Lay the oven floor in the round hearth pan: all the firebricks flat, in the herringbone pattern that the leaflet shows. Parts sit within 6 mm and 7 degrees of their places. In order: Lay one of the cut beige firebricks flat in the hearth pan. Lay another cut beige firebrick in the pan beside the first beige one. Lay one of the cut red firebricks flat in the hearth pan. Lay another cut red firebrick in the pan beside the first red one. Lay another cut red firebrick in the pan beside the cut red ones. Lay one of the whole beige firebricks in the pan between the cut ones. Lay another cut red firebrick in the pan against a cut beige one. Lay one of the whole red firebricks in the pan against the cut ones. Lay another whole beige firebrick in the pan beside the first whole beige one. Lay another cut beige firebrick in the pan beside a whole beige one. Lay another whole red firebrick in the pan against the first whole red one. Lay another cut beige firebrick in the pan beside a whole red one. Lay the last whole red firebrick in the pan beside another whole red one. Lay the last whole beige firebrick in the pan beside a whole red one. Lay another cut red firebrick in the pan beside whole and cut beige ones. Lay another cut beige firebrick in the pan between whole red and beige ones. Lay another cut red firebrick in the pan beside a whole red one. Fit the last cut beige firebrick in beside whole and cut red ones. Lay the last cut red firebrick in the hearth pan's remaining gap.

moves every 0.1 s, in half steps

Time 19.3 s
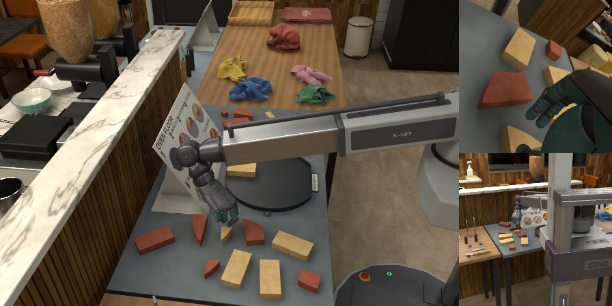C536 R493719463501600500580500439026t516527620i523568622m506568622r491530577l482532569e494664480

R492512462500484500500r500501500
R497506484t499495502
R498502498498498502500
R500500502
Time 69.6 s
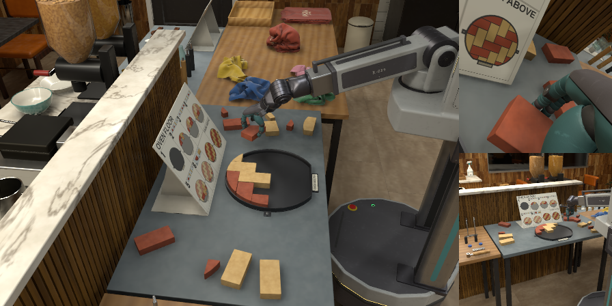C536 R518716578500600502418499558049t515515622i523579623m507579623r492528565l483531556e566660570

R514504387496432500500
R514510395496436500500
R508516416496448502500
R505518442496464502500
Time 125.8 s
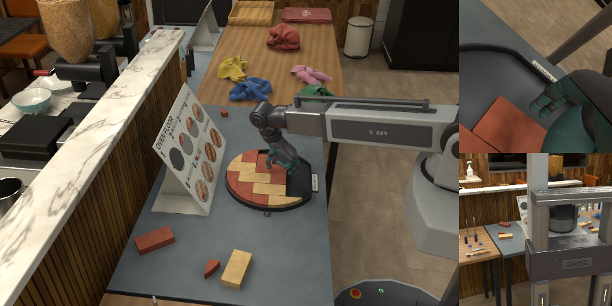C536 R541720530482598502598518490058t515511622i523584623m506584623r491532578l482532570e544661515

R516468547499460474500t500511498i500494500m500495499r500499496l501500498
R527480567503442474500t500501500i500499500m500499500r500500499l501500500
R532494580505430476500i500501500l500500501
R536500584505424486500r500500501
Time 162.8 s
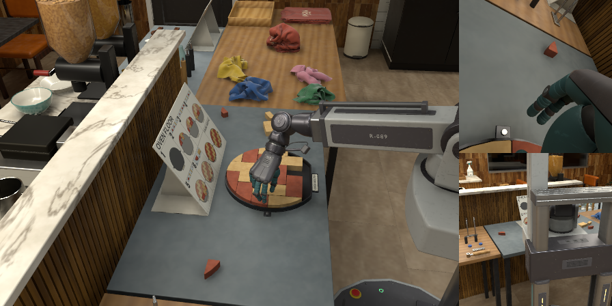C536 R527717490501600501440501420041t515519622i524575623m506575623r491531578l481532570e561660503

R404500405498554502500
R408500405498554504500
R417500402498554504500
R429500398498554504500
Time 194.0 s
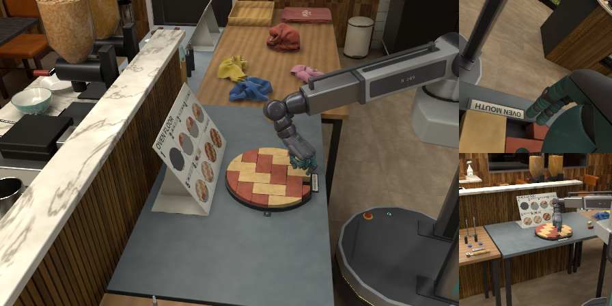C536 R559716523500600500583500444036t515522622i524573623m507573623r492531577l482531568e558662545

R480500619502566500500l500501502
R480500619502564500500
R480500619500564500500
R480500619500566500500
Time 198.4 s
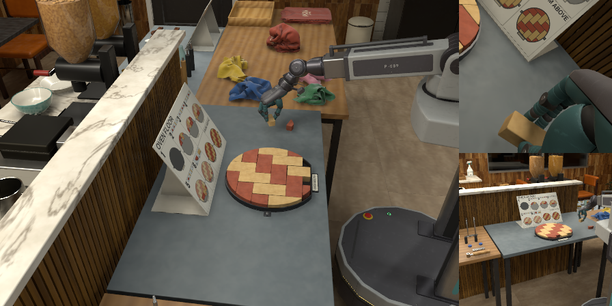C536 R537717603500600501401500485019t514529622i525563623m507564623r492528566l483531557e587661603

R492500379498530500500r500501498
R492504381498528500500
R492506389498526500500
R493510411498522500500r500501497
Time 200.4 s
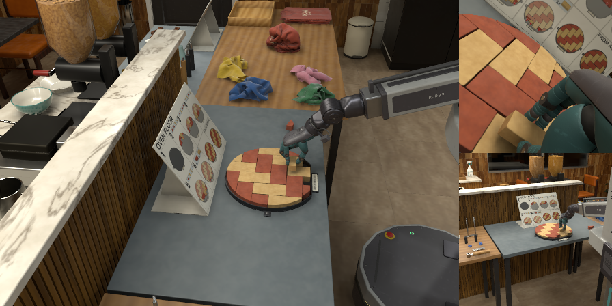C536 R554719534500600500401500515019t515529622i525563623m507564623r493529564l483531556e604662537

B465530500
B470526500
B477521500
B484514500
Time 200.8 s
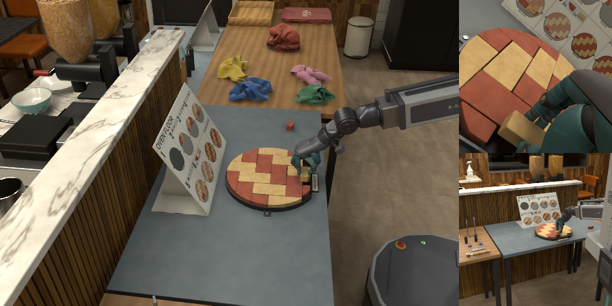C536 R561719520500600501401500515019t515529622i525563623m507564623r493529564l483531556e612662522

B492507500
R500500504
hold
hold
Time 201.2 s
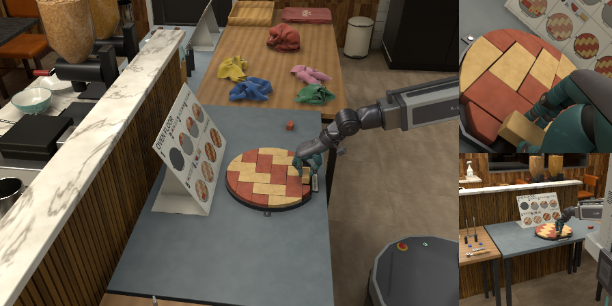C536 R561719520500600500401500515019t515529622i525563623m507564623r493529564l483531556e613662519

hold
R506502506510498498500
R510506510522498497500
R508510504526500495500
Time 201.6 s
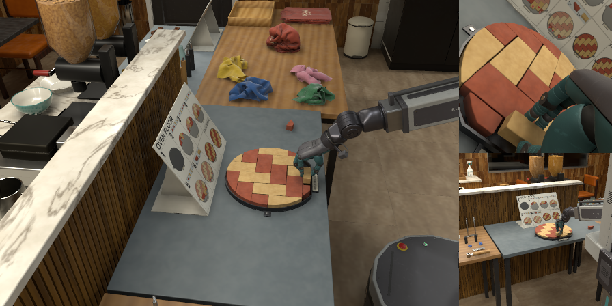C536 R563720521501600508401500514019t516529622i525563623m507564623r493529564l483531556e614663517

R502512496522500497500
R498508490514500499500
R497504488
R497502488500500498500
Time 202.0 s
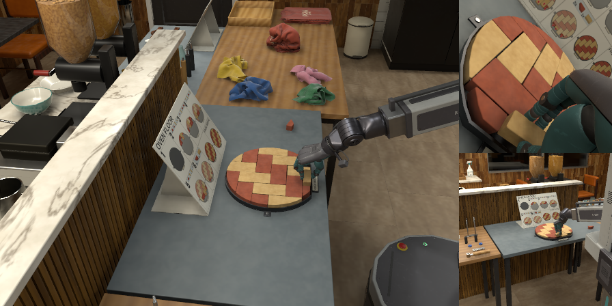C536 R563721519502598519401500514019t516529622i525563623m507564623r493529564l483531556e614664511

R498502490498500498500
R500504498488500501500
R500510506478500503500
R501510514474500505500
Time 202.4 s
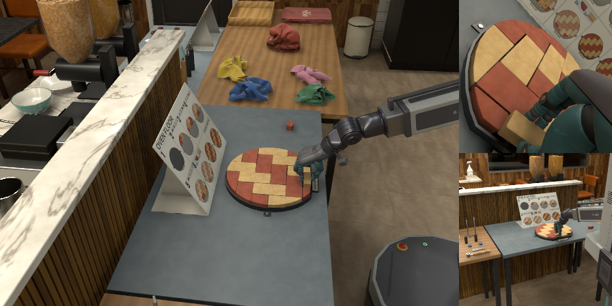C536 R563723518502600509401501514019t516529622i525563623m507564623r493529564l483531556e614665514

R501508514478500503500
R500504510486500501500
R498502504494500502500
hold
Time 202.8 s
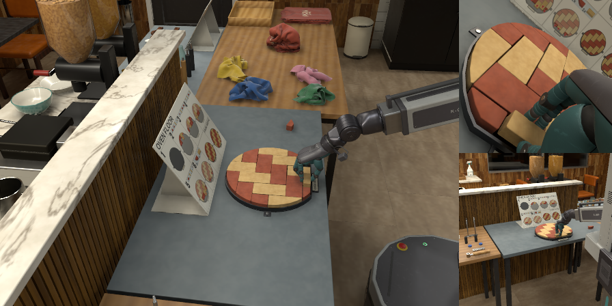C536 R563724519500600500401500514019t516529622i525563623m507564623r493529564l483531556e614666519

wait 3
R502500502
Rt503525490r499500499
hold
hold
Rt501513496i498493498m499494497
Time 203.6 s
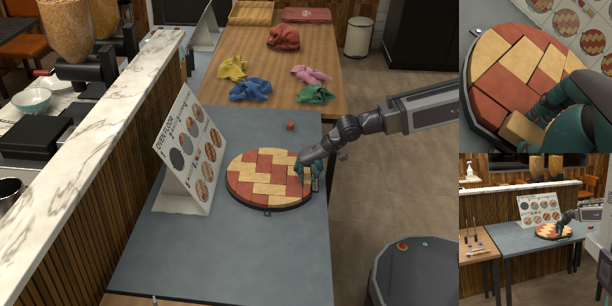C536 R563724519500600500401500514019t515529622i525563623m507564623r492529564l483531556e615666519

Rt501500500i500501500m500499500r501500500l501500500
Rt500499500m500501500l501500500
Rl501500500
Rt500500499i500501500m500501500r499500500l500500501
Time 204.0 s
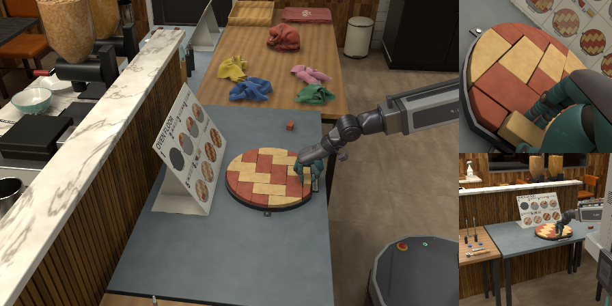C536 R563724519500600500401500514023t515527622i525565623m507565623r493529564l483531556e615666519

Rm500501500l499500500
Rt500497500i500504500m500504500
Rt500498500r500500503l500500502
Rr500499506l500500508
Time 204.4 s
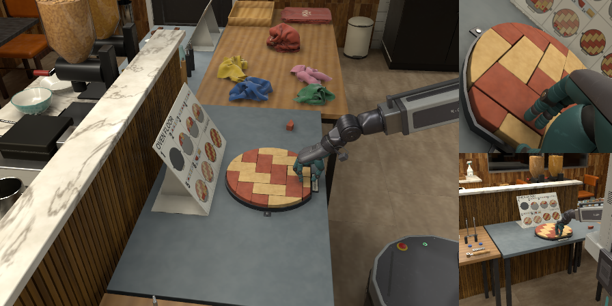C536 R563724519500600500401500514028t515525622i525568623m507568623r492529565l482531556e615666519

Ri499501500r499501509l500500506
Rt500498500i499503500m500503500r499501507l500501509
R500498502r499501505l500501505
R500488504r500501503l500501503
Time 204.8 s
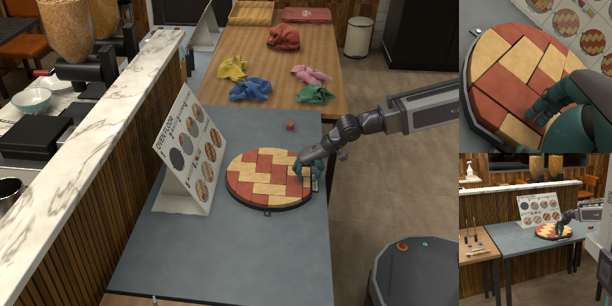C536 R563724519500600500401500514032t515524622i524571623m507571623r491530574l482531566e615666519

R500474506r500501503l500501502
R499466526500502500500t500498500i500501500m500501500l500501502
R497468560500506500500r500501502l500501504
R496480592500510500500t500499500i500501500
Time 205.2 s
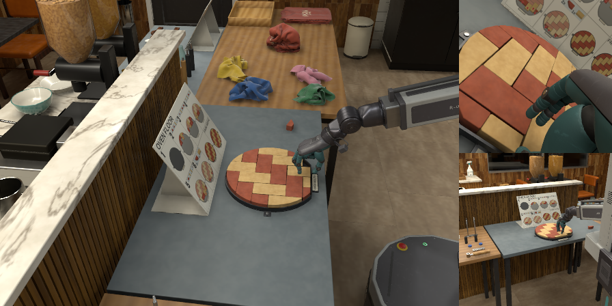C536 R563718525500600500401500516035t515522622i524572623m507573623r491531577l482532568e615661523

R497490612500512500500l500500502
R496498622500512500500
R496500626500514500500
R496502626502514500500
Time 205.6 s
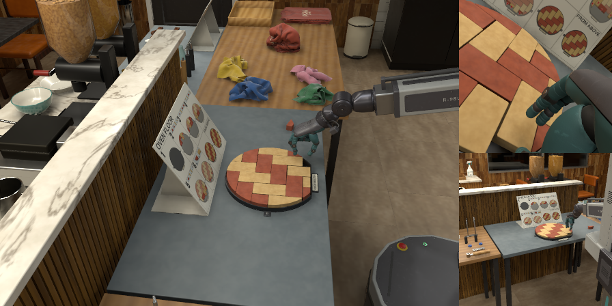C536 R562716549500600499403500525036t515522622i524573623m507573623r492531578l482532570e614660541

R498502624502514500500
R496500624502514500500
R496500626502514500500
R496500626502514500500
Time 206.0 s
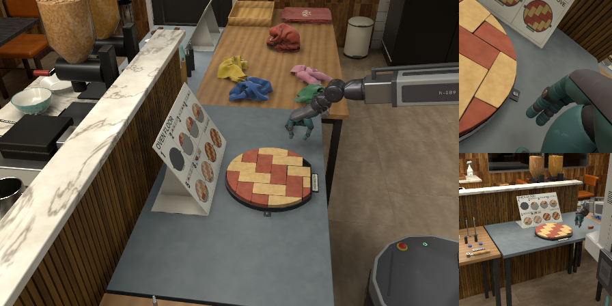C536 R561716576500600500406500534036t515522622i524573623m507573623r492531578l482532570e611661561

R496500624502514500500
R496504622502514500500
R496510618502512500500
R497514602502512500500
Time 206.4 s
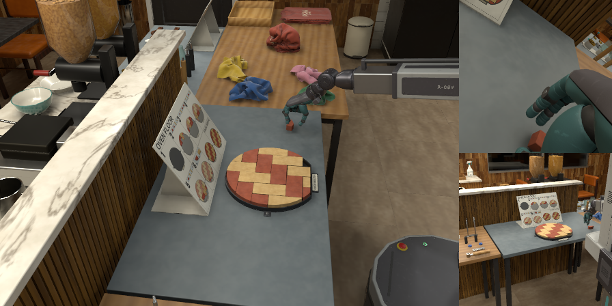C536 R561717601500600500410500543036t515522622i524573623m507573623r492531578l482532570e609662581

R498518578502510500500
R498516548
R499508520
hold
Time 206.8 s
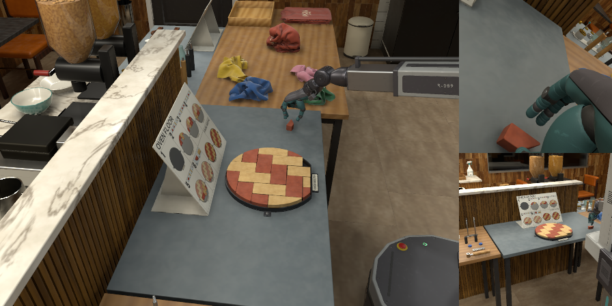C536 R560720613500600500412500547036t515522622i524573623m507573623r492531578l482532570e607664590

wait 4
R498500500
hold
hold
hold
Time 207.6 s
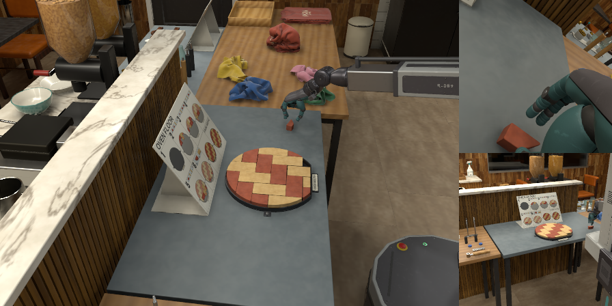C536 R560720613500600500412500547036t515522622i524573623m507573623r492531578l482532570e607664590

R496518500
R492534500
R494540500
R498534500t500502500i500497500m500498500
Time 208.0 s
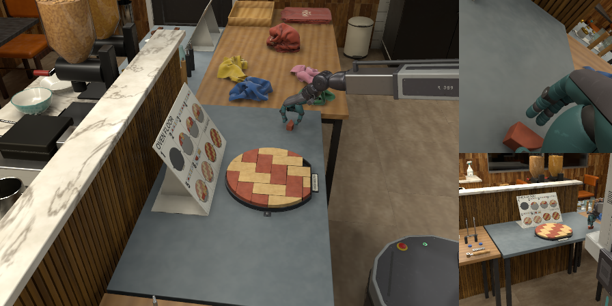C536 R559726612500600500412500547036t515522622i524573623m507573623r492531578l482532570e606669590

R500524502t500505500i500494500m500494500
R500512502t500508500i500491500m500491500
Rt500510500i500489499m500489500
Rt500510500i500493499m500494499
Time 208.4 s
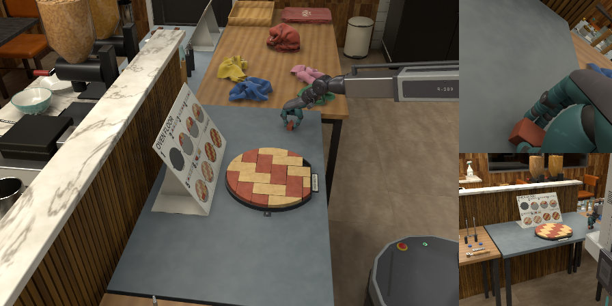C536 R559729613500600500412500547022t515528622i524565623m507565624r492531578l482532570e606672590

Rt500503499i499497500m499498499
Rt501513495i499494499m499494497r500499497l501500498
Rt502521491i498489497m499489495r500499496l502499496
R498500500t503523490i498487496m499488494r500499496
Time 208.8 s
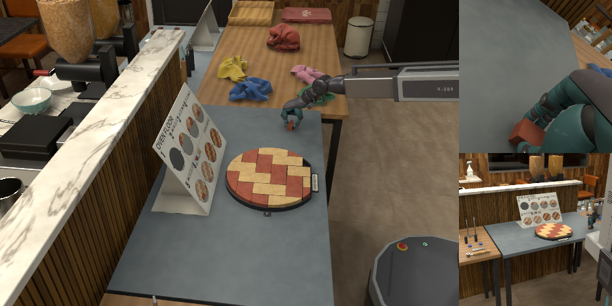C536 R559729612500600500412500547020t515529622i524564623m506564623r492531576l482532568e606672590

R498496500t503524490i498486496m499486494r500499496l502499496
R500482500m499487495r500499496l501499496
R500466498r500499496l501499496
R501448488500498500500r500499496l501499496
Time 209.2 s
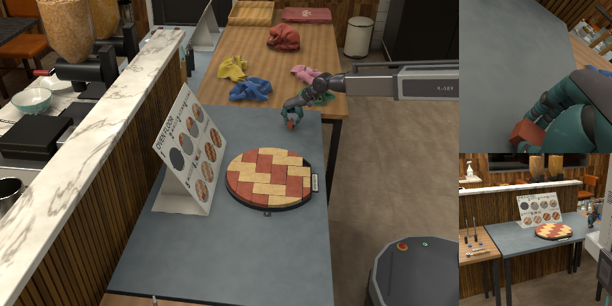C536 R559725612500600500412500547019t515529622i524563623m506564623r492529572l483530563e606669589

R502440468500494500500m500487495r500499496l501500497
R505458432498490500500r500499496l501500497
R509484400498486500500r500499496
R511498388500484500500
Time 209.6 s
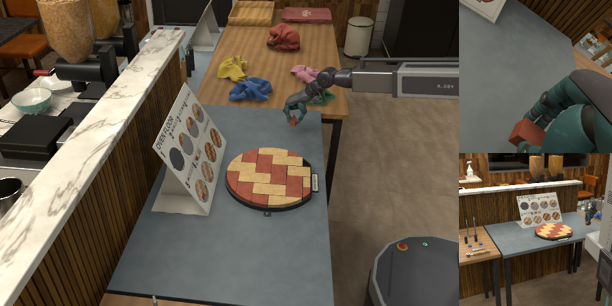C536 R561717599500600500409500541019t515529622i524563623m506564623r492528568l484530559e609661579

R510500384500484500500r500500496l500501499
R510500384498484498500
R510502386498482498500
R510502386498482500500
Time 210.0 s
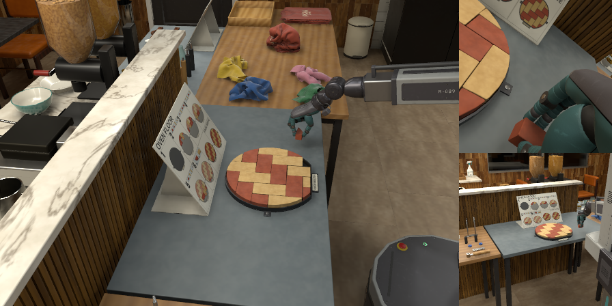C536 R563716574500600501404500529019t515529622i524563623m506564623r492528565l483531557e613661560

R510502386498484500500
R509504390498484500500
R509508398498484500500
R506512418498488500500
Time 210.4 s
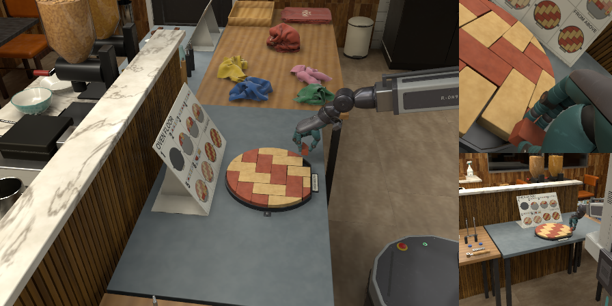C536 R565717553500600501402500519019t515529622i524563623m506564623r492528565l483531557e617661543

R505512442498492500500
R501508470
hold
hold
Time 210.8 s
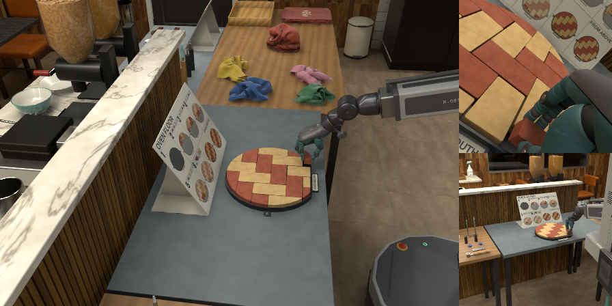C536 R566719542500600501401500514019t515529622i524563623m506564623r492528565l483531557e618662537

hold
hold
R498506502500498500500
R498512504
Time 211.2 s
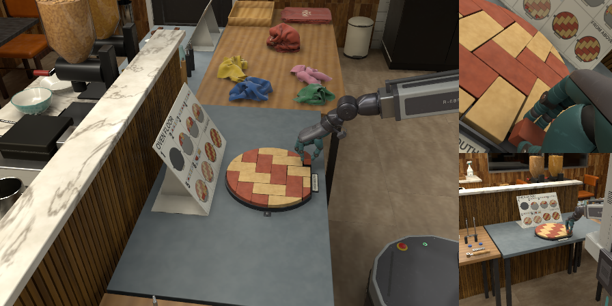C536 R566720542500600500401500514019t515529622i524563623m506564623r492528565l483531557e618663538

R498514504
R498514504
R498514502
R500514502
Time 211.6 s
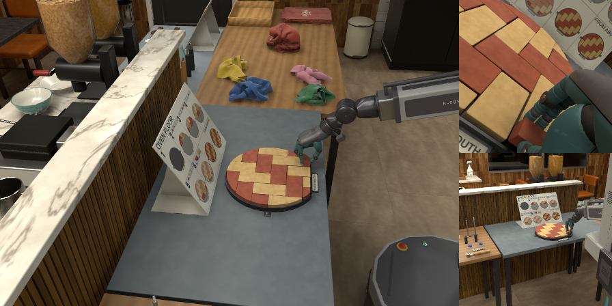C536 R566723543500600500401500513019t515529622i524563623m506564623r492528565l483531557e617665538

R500512502
R500508502
hold
hold
Rt501512496i499493498m500493497l500501500
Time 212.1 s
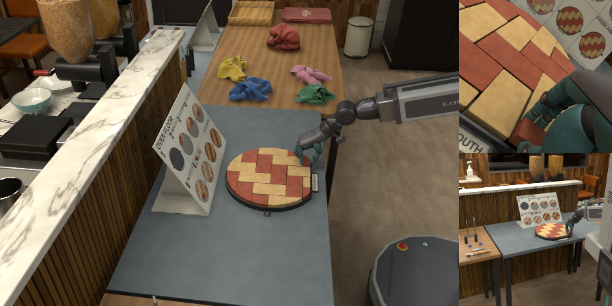C536 R566724543500600500401500513019t515529622i524563623m506564623r492528565l483531557e617667538

Rt500499500i500499500m500499500r500501500l500501500
Ri500501500m500501500r500500501l500499500
Ri500501500r500500501l500499500
Rt500501500i500502500m500502500r500499500
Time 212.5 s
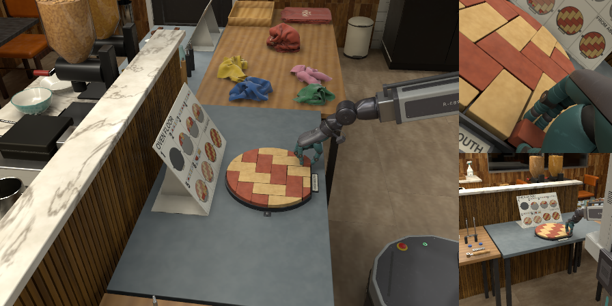C536 R566724543500600500401500513023t515526622i524565623m506564623r492528566l483530557e617667538

Rt500500499m500502500r500500499
Rt500498499i500503500m500504500
Rm500505500
Rt500499500
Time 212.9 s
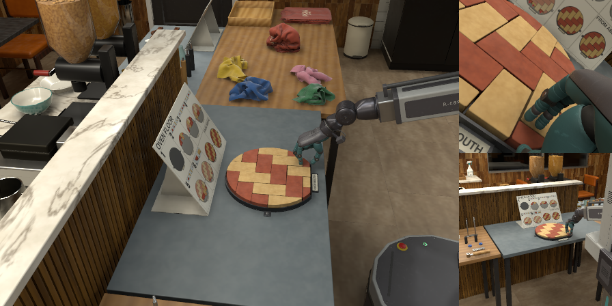C536 R566724543500600500401500513027t515525621i524567623m506567623r492528565l483530556e617667538

hold
Rt500498501i500504500m500507500r500500503l500499504
R498498502r499501506l500501508
R500490502m500506500l500501507
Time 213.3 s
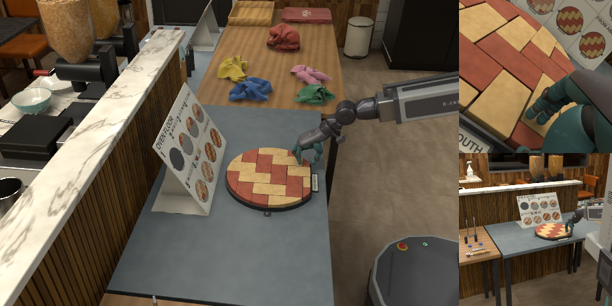C536 R566724543500600500401500513035t515523622i524571623m506575623r492529570l483530562e617666538

R500476502m500499500l499502509
R500458510500496500500t500496500i500504500m500501500r500501503
R501442526500490500500t500493500i500507500m500504500r500501503l500501506
R505440554498480500500t500490500i500510500m500508500r500501503
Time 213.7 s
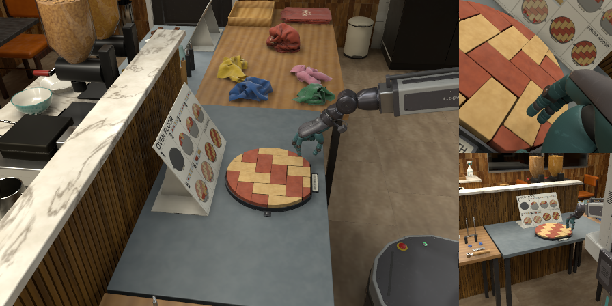C536 R566714546500600500400500508044t515518622i524577623m506578623r492530575l482532569e618660541

R510450583498470500500t500490500i500510500m500509500r500501503
R511458601500464500500m500506500l500501502
R509462601500464500500
R508468588500468500500
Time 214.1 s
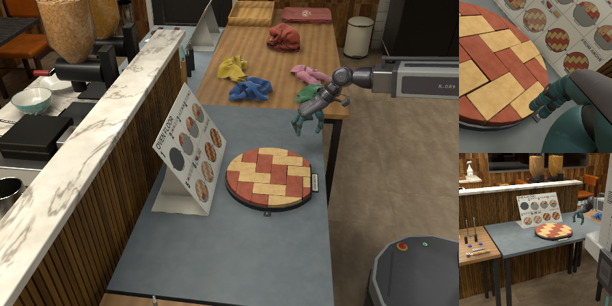C536 R569705566500600500401500483060t515510622i524585623m506585623r492531578l481532570e618652562

R507476568500476500500
R506484544500484500500
hold
hold
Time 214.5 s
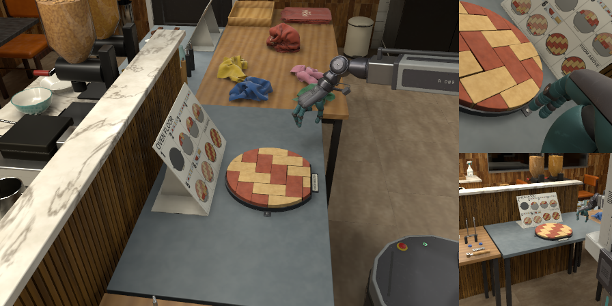C536 R570702574500600500404499473060t515510622i524585623m506585623r492531578l481532571e617649573

hold
hold
hold
R498500502
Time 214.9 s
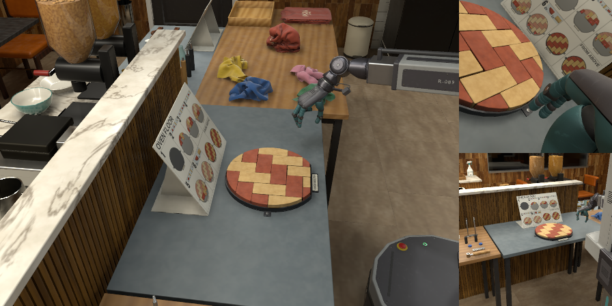C536 R570702574500600500404500473060t515510622i524585623m506585623r492531578l481532571e617649573

hold
hold
hold
hold
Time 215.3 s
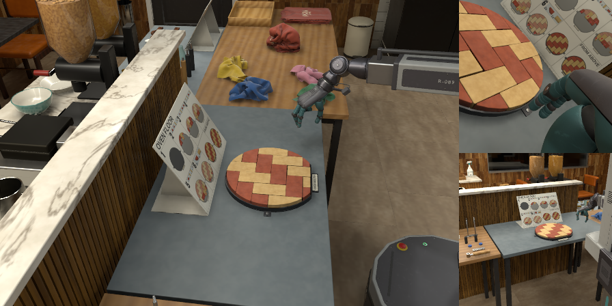C536 R570702574500600500404500473060t515510622i524585623m506585623r492531578l481532571e617649573

done
